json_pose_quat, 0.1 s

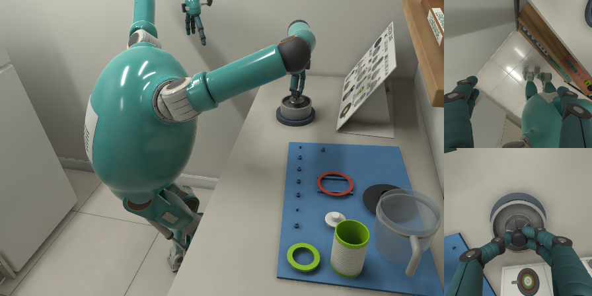R 534 -110 104, 0 0 -100, 75 66 0, 16, tips 0 -17 144, 12 14 145, -12 18 146. L 286 237 277, 0 0 -100, 0 -100 0, 126, tips 0 75 145, 12 -74 147, -12 -74 147. Base. Camera -142 -1112 767, 27 75 -60, 91 -40 -9
{"right": {"position": [0.534, -0.110, 0.104], "rotation": [0.001, -0.413, -0.911, 0.000], "gripper": 0.016, "thumb": [0.000, -0.017, 0.144], "index": [0.012, 0.014, 0.145], "middle": [-0.012, 0.018, 0.146]}, "left": {"position": [0.286, 0.237, 0.277], "rotation": [0.001, 1.000, 0.000, 0.000], "gripper": 0.126, "thumb": [0.000, 0.075, 0.145], "index": [0.012, -0.074, 0.147], "middle": [-0.012, -0.074, 0.147]}, "base": [0.000, 0.000, 0.000]}

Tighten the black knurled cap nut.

{"right": {"position": [0.534, -0.113, 0.098], "rotation": [0.001, -0.618, -0.786, 0.005], "gripper": 0.001, "thumb": [0.000, 0.010, 0.130], "index": [0.012, -0.006, 0.136], "middle": [-0.012, -0.006, 0.136]}, "left": {"position": [0.287, 0.236, 0.278]}}
